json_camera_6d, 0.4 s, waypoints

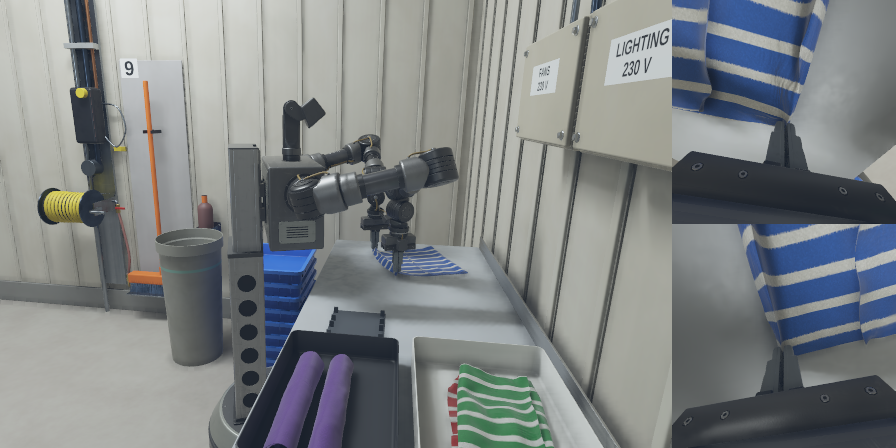R 214 154 1506, -1 97 25, 98 -4 21, 3. L 157 89 1754, -1 97 25, -98 4 -21, 2. Base. Camera 558, 1 -97 -25
{"right": {"position": [0.214, 0.154, 1.506], "rotation": [-0.213, -0.251, 0.944, 0.977, -0.044, 0.209], "gripper": 0.003}, "left": {"position": [0.157, 0.089, 1.754], "rotation": [0.217, 0.248, -0.944, -0.976, 0.043, -0.213], "gripper": 0.002}, "base": [0.000, 0.000, 0.000]}

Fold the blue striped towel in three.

{"right": {"position": [0.225, 0.119, 1.502], "rotation": [-0.217, -0.251, 0.943, 0.976, -0.039, 0.214], "gripper": 0.000}, "left": {"position": [0.167, 0.060, 1.746], "rotation": [0.219, 0.251, -0.943, -0.976, 0.042, -0.215], "gripper": 0.000}, "base": [0.000, 0.000, 0.001]}
